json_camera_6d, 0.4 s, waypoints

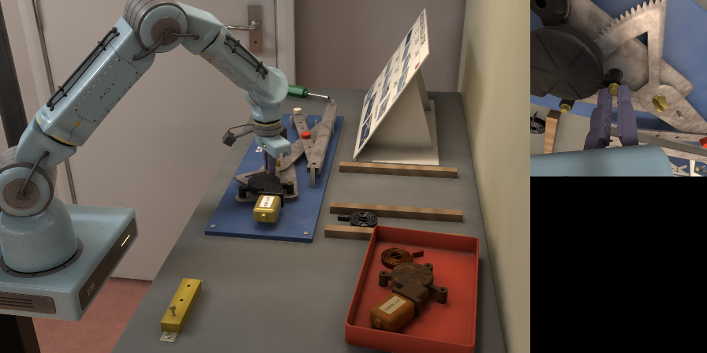R 9 -24 1525, 4 89 46, -44 -39 81, 8. Base. Camera 727, -4 -89 -46
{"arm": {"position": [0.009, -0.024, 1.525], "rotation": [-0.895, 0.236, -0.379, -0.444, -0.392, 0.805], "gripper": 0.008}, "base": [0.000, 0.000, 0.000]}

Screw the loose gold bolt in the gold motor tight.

{"arm": {"position": [0.008, -0.024, 1.525], "rotation": [-0.868, 0.258, -0.425, -0.495, -0.378, 0.782], "gripper": 0.024}, "base": [0.000, 0.000, 0.000]}
